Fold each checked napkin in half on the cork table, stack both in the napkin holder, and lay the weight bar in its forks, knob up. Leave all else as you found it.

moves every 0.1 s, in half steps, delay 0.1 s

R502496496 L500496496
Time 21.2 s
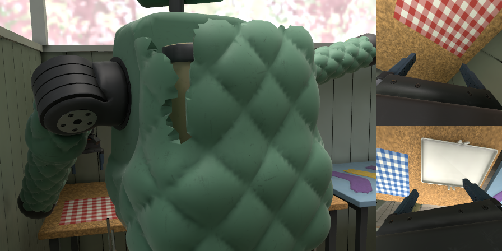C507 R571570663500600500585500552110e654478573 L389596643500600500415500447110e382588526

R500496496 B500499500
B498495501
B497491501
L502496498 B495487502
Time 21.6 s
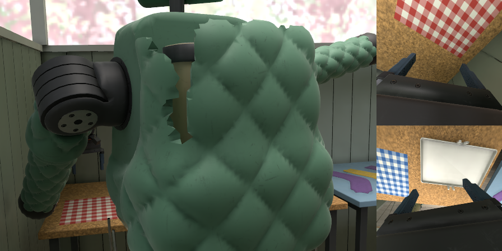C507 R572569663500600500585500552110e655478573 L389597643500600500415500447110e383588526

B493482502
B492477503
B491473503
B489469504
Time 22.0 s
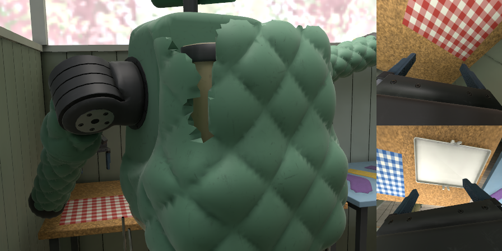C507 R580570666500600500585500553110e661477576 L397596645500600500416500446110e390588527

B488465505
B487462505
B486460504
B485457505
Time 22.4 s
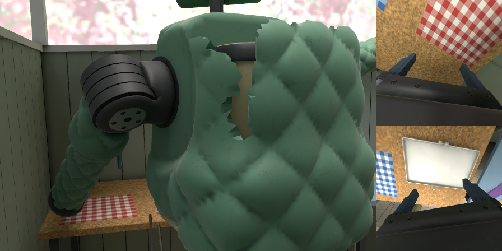C507 R592570670500600499584500554110e675477581 L410596647500600500416500445110e404588529

B484455506
B484454506
B483452506
B483452506
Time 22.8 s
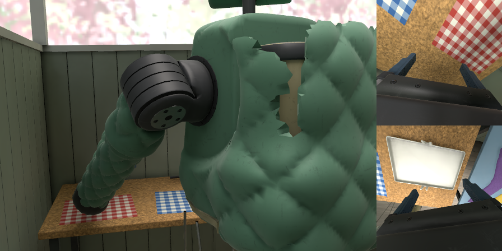C507 R606569676500600500583500555110e692477588 L425596649500600500417500444110e422588531

B483451506
B483452506
B483452506
B484454505
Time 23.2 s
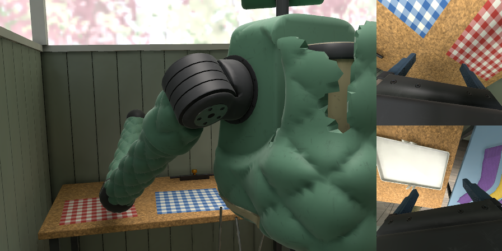C507 R626570683500600499582500557110e711478597 L445596653500600500418500442110e442588535

B485457505
B486459505
B486461505
B487464505
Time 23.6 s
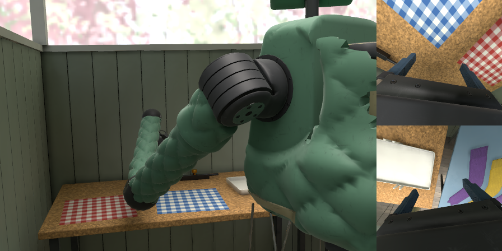C507 R641570689500600500581500558110e728478605 L461596657500600500419500441110e460588538

B488466504
B490471503
B491474503
B492478503
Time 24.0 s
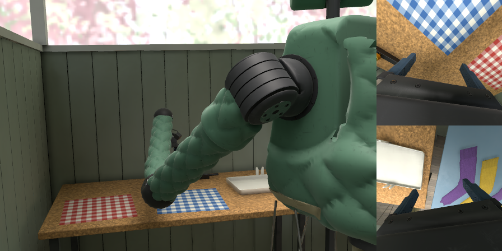C507 R653570694500600499581500559110e741478611 L473596659500600500420500440110e474588541

B494483503
B496488502
B498492501
hold
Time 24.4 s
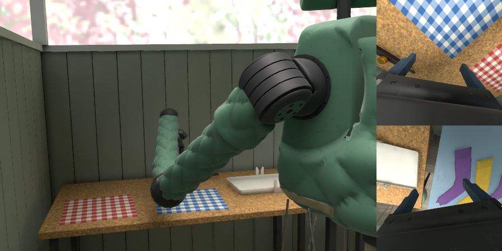C507 R658570697500600499580500560110e748478614 L478596660500600500420500440110e481588542

hold
hold
hold
hold
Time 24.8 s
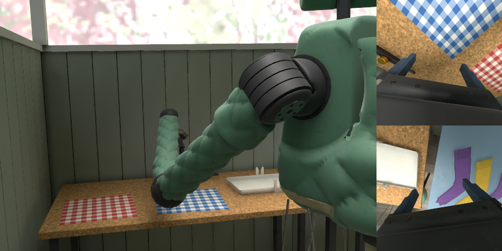C507 R658569697500600499580500560110e749478615 L478597661500600500420500440110e482588543

R488502484500496500460 L500498488500508500460
R469506469500492500460 L498498478500516500460e482494492
R447510455500488500460 L497500468500524500460e470494479
R433514445502484500461 L497500462500532500460e457488473
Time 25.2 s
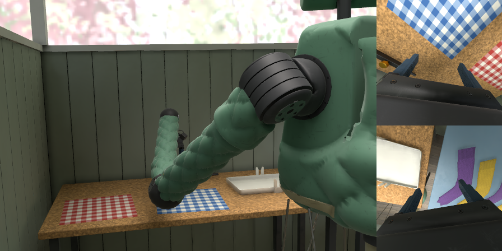C507 R653571693500600499578500563081e749480615 L478597658500600500416499446087e480588541

R435514445502484500500 L497502462500532500476e449482471
R441514447500484500500 L497500464500530500500e445474471
R441514449500486500500e490706518 L497500466500530498500e443468471
R435518443500484500500 L497500462500534498500e437462467
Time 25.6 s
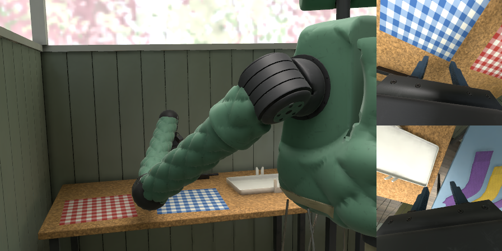C507 R639575682500600500570500572053e748498619 L477598650499600500406499467052e469585532

R419518432500480500500 L497502456500536498500e429452460
R413520430500480500500 L495500452502538498500e427444458
R413518432502480500500 L495500452500540498500e433440461
R413520430500478500500 L495502452500542500500e437438465
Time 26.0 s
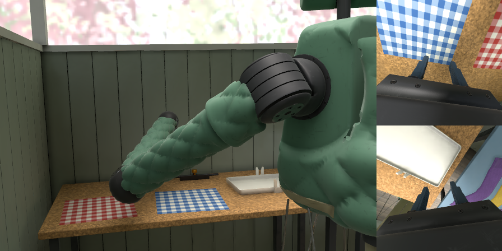C507 R623579670500600500560500580053e741533623 L477599642499600500400499494052e453576523

R417520432500480500500e425592530 L497502452500540500500e453456467
R419520434500480500500e427562534 L497500454500538498500
R417520432500480500500e425550536 L497500452500540498500
R417520432500480500500e423542538 L497502454500540498500
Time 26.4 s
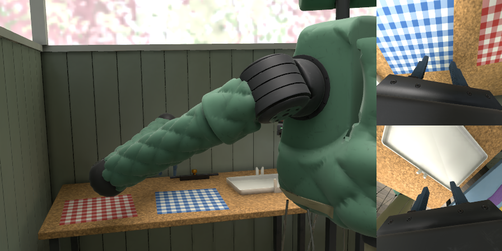C507 R606584657500600500548499588053e727551629 L476600633499600500402499520052e441567513

R417520432500480500500e419542536 L497502454500540500500
R417520434500480502500e419536534 L497502454500540500500
R415520432500480502500e415520540 L497502452500540500500
R417520432500480500500e411522538 L497502452500540500500
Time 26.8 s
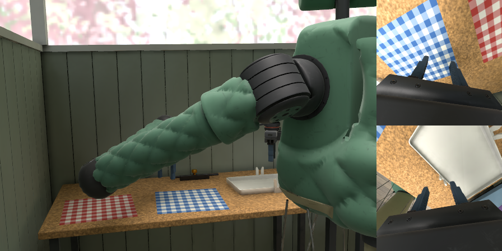C507 R586589642500600501533499595053e711559637 L475601622499600501414499551052e437566504

R417518432500480500500e405518536 L497502452500540500500
R415520432500480500500e401524532 L497502452500540500500
R415520432500480500500e397526528 L497502452500540500500
R417520434500480502500e399518526 L497502454500538498500
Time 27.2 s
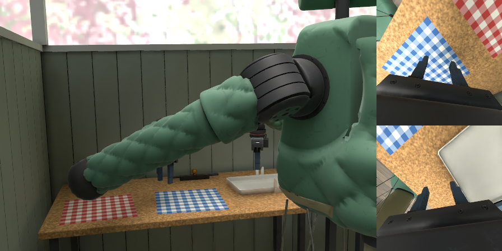C507 R568594628501600501518499598053e692562645 L474602613499600501433499574052e432563495

R417518434500480502500e396520520 L497502454500540498500
R417520432500480500500e394508522 L497504454500540500500
R417522432500480500500e394504520 L497504454500538500500
R419526436500480502500 L497510454500538500500
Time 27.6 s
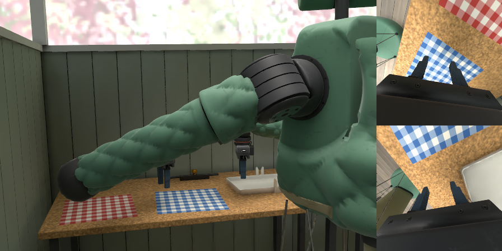C507 R550599615500600501503499600053e671566650 L473603603500600501458499591052e429561487

R427534440500482500500 L499518458500534500500
R439544451500486500500 L499530466500530500500
R451554461500488502500 L499542472500524500500
R469564471500492502500 L500554480500516500500
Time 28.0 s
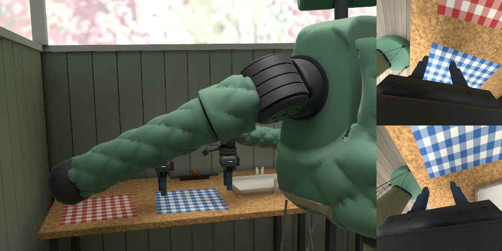C507 R535608603500600501491499600053e652571650 L472609595500600501481499598052e426560478

R482560484500496502500 L502556488500510500500
R492550492 L504548494
R500532498500498500500 L502532498
R504516498 L502514500
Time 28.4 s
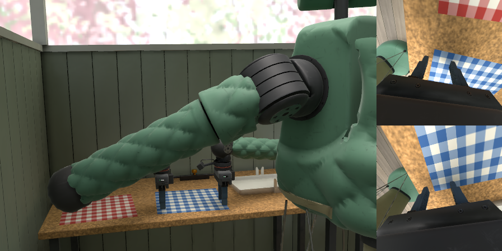C507 R531620600500600501488499599053e647577646 L472620593500600501487499599052e427564474

hold
hold
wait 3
R504496500 L504496500
R504494500 L506494500
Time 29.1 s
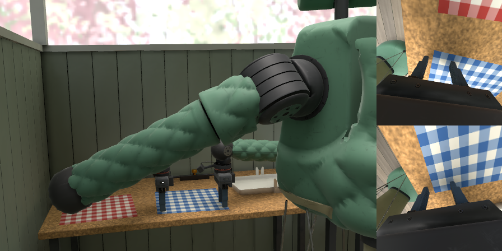C507 R531622600500600501487499599053e647578645 L472621593500600501487499599052e428564474

hold
hold
hold
R502504500 L500504500
R502516504 L498516502500502500500
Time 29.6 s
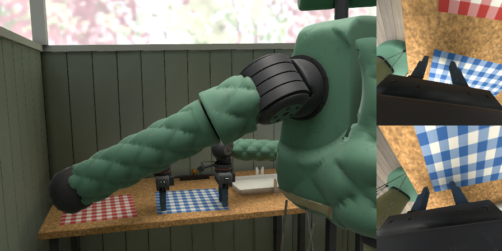C507 R531621600500600501487499599053e648578646 L473621593500600501487499599052e428564474

R502520504502502502500 L498520502
R502512502 L500514502
R502506500500500500500 L502506500502500502500
L502502498
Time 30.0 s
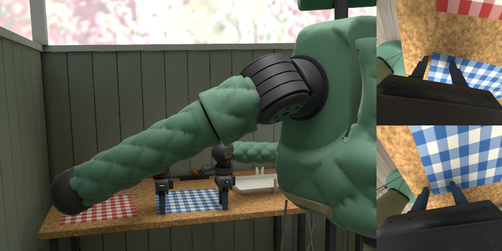C507 R531625601499600502488498599053e649579645 L472625594500600501488499599052e429566474

R502502498 L502502498
R502504498 L502504500
hold
hold
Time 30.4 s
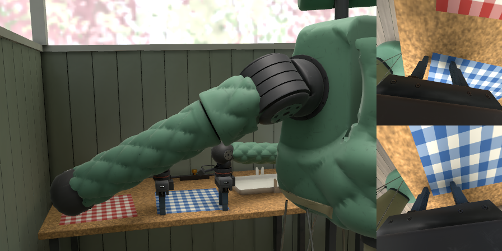C507 R531625601500600502488498599052e649579645 L472625594500600502488498599052e429566474

R502504498500500500460 L502504500500500500460
R502504498500500500460 L502504500500500500460
R502504498500500500460 L502504500500500500460
R502502498500500500490 L502504498500500500460
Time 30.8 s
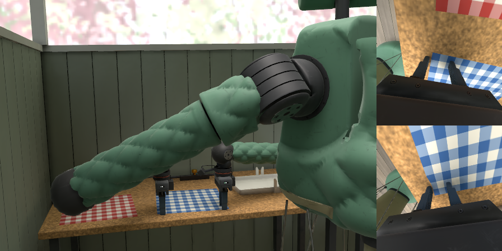C507 R531625601500600502488498599024e649579645 L472625594500600502488498599037e429566474

R504504496498500500493 L502504494498500500490
R504502494498500500493 L502504492498500500495
R502502496500500500494 L502502494498500500495
L502502498500500500483
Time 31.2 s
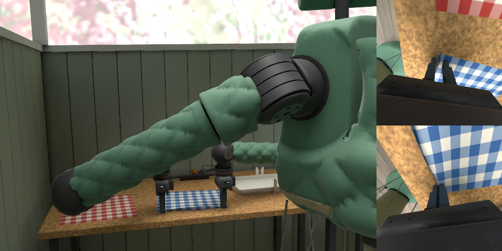C507 R531625601499600502488498599002e649579645 L472625594500600502488498599017e429566474

hold
R502504498
hold
R502502498498500500495 L502504498
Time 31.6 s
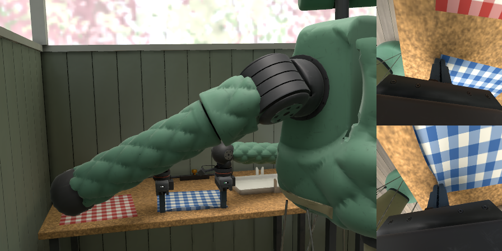C507 R531625601500600502488498599002e649579645 L472625594500600502488498599002e429566474

hold
R502502498500500500500
hold
hold
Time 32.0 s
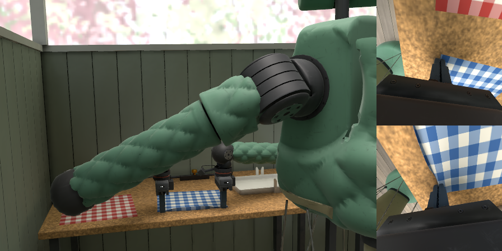C507 R531625601500600502488498599002e649579645 L472625594500600502488498599002e429566474

R502500500 L502500500
R500486506 L500486508498500500500
R498466514498502500500 L498466518498502500500
R495446524498504500500 L495444532498504500500
R495434534498504500500 L493432542
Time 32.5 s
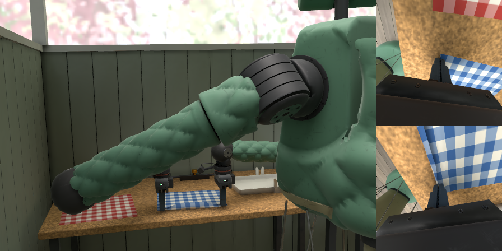C507 R531622603500600501489499599002e649578646 L472622596500600501489499599002e428565476

R493430546 L495430554498502500500
R493432556498502500500 L495432564498502500500
R493442570 L492442574498502500500
R494458580500502500500 L492458582
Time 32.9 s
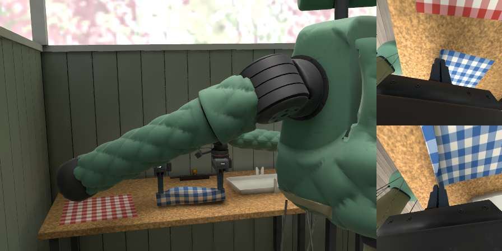C507 R529608612500600500491500600002e648571650 L470608607500600500491500600002e428560488

R494478588 L494478588
R492500592 L494498590
R492522586 L494522586
R494538580 L494538582
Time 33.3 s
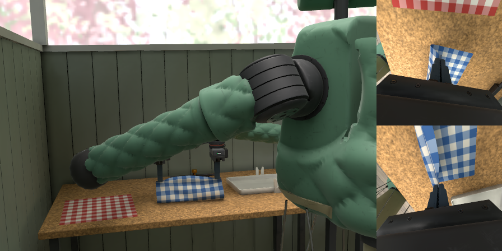C507 R527604631500600499491501600002e650565653 L468604626501600499491501600002e433558505

R497548568 L495548570
R497550560 L495550558
R495550550e492508496 L495552548
R495548538e488508496 L495550538
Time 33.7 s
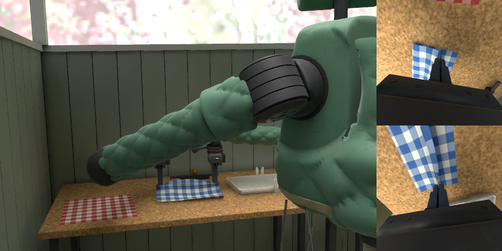C507 R526614647500600499491501600002e652566652 L467613642501600499491501600002e440560518

R497540528 L497542528
R498530516 L498530516
R498514506 L498516506
hold
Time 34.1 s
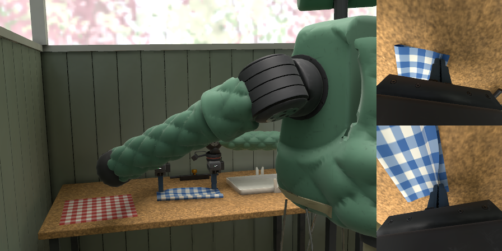C507 R526623654500600499492501600002e652567652 L466623649500600499491501600002e445563524

hold
hold
hold
hold
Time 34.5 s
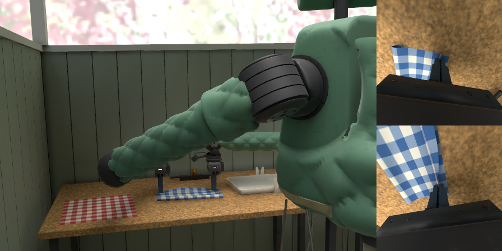C507 R526624654500600500492500600002e652567651 L466624649500600499491501600002e445563524

L500498496
R498496496
L498498496
hold
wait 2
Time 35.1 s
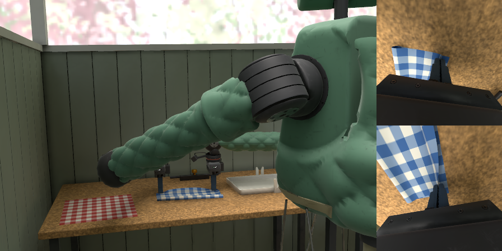C507 R525624654500600500491500600002e652567651 L466624649500600499491501600002e445563524

hold
R500496496500500500540 L500496496500500500540
R500492496500500500540 L500490496500500500540
R498476496502500500540 L500474496500500500540
R494456494502500500523 L496456494500500500540
R478444480 L476442477502500502521e480474492
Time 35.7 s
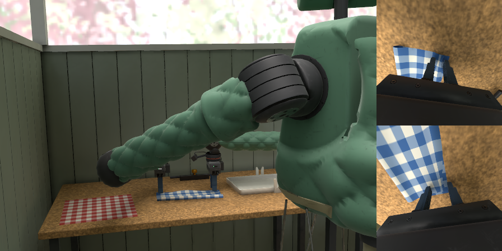C507 R525622654500600500491500600042e652567652 L466622649500600499491501600031e445563524

R457442463500498500500 L455440457502498502500
R433460443500496498500 L435460437502496500500
R421482432500496498500 L424484422500496498500
R417496430502496500500e404512486 L418498418500496498500
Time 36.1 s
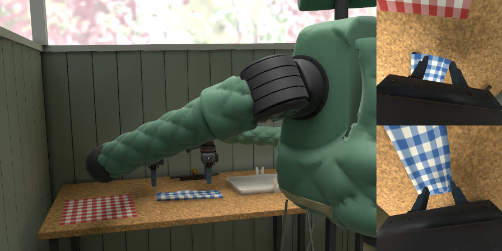C507 R517612647500600500490500600052e642565653 L458611641499600500490500599052e437558515

R417498430502496500500 L420498420500494500500
R419498430500494500500 L424496422
R418498428500494502500 L420496420500496500500
R421496430500496502500 L424496420500494500500e477488436
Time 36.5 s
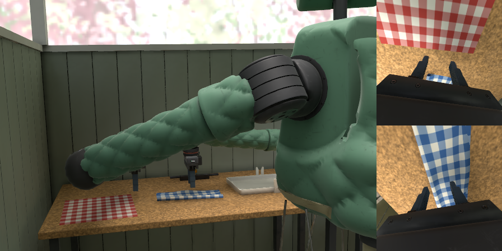C507 R499612632501600501487499599052e623568649 L440612624499600501487499599052e429557497

R420496428500496500500 L420498418e477484434
R421496432502494500500 L422496422500496500500
R421498432 L424498422500494500500
R421498432500496502500 L424496422
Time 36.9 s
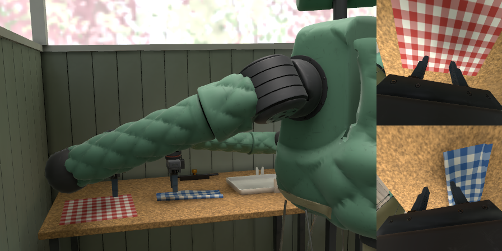C507 R481612617501600501483499599052e604569643 L422612607500600501483499599052e424553480

R421498432500494502500e407494456 L424496424500496500500
R419496430500494502500 L420496420500494502500
R419496430500496502500 L422498420500494502500
R425504434500496500500 L426502424500496500500
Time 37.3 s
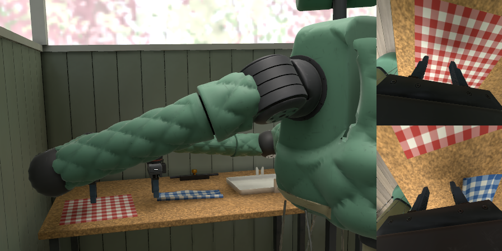C507 R462612603500600501479499598052e584568634 L405612590499600501479499598052e421550464

R431512439502496500500 L431510431500496500500
R441526449502496502500 L443526441500496500500e501498474
R455538459 L455538455
R475542475500498502500 L473538473500498502500
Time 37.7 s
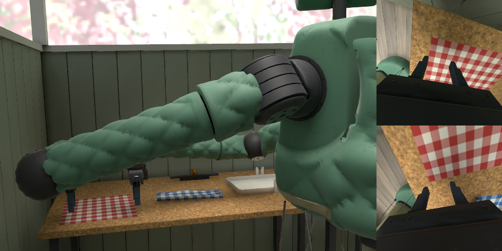C507 R448614591501600502477498597052e569568623 L391614577500600501477499597052e420547452

R492536490 L492534490
R500518498 L502518498
hold
R502496500 L502496498
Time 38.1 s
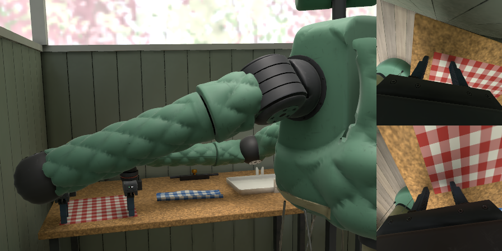C507 R443623587500600502476498597052e566571619 L385623572499600501476499597052e421549450

L502496498
hold
hold
R504496502 L504494502
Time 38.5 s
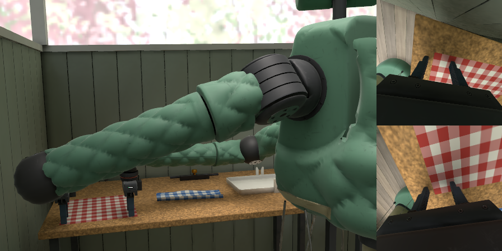C507 R443623586500600502476498597052e566571619 L385623572499600501476499597052e421549450

R506496504 L506494504
hold
hold
hold
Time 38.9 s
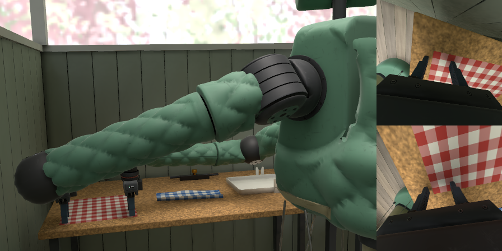C507 R443623587500600502476498597052e566571619 L386623573499600501476499597052e421549451

L502498500
R504502502 L502504504
R504508504498500500500 L502508506500500498500
R504508504 L502508504
R504504502 L502504500
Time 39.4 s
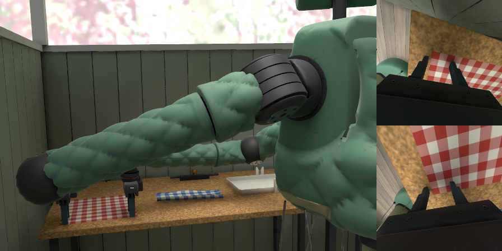C507 R443625588500600501476499597052e567572619 L386624574500600501476499597052e421550452

R502502498 L502502498
R502502498 L502502498
R502502498
hold
